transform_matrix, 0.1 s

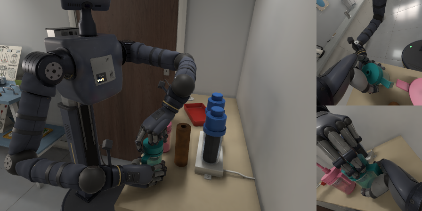R 459 -135 48, -14 93 -34, 99 15 0, 60, tips 16 9 125, 21 84 125, 4 85 125, -12 84 122, -27 81 109. L 460 -133 126, 0 5 -100, 48 88 4, 77, tips 15 -1 125, 24 -93 126, 6 -93 126, -10 -41 63, -22 -40 59. Base. Camera 749 -592 524, -46 78 -42, 86 51 1
right matrix: -0.053 0.988 -0.144 0.459 0.336 0.153 0.929 -0.135 0.940 0.001 -0.341 0.048; gripper: 0.060; thumb: 0.016 0.009 0.125; index: 0.021 0.084 0.125; middle: 0.004 0.085 0.125; ring: -0.012 0.084 0.122; little: -0.027 0.081 0.109
left matrix: -0.878 0.478 0.002 0.460 0.478 0.877 0.046 -0.133 0.020 0.041 -0.999 0.126; gripper: 0.077; thumb: 0.015 -0.001 0.125; index: 0.024 -0.093 0.126; middle: 0.006 -0.093 0.126; ring: -0.010 -0.041 0.063; little: -0.022 -0.040 0.059
base: 0.000 0.000 0.000

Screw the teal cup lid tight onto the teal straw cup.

right matrix: -0.050 0.988 -0.145 0.459 0.336 0.153 0.929 -0.135 0.940 -0.002 -0.340 0.048; gripper: 0.046; thumb: 0.018 0.042 0.118; index: 0.020 0.065 0.123; middle: 0.004 0.076 0.124; ring: -0.012 0.080 0.122
left matrix: -0.997 0.080 -0.011 0.460 0.079 0.996 0.032 -0.133 0.013 0.031 -0.999 0.127; gripper: 0.078; index: 0.024 -0.092 0.126; ring: -0.010 -0.041 0.065; little: -0.021 -0.040 0.059
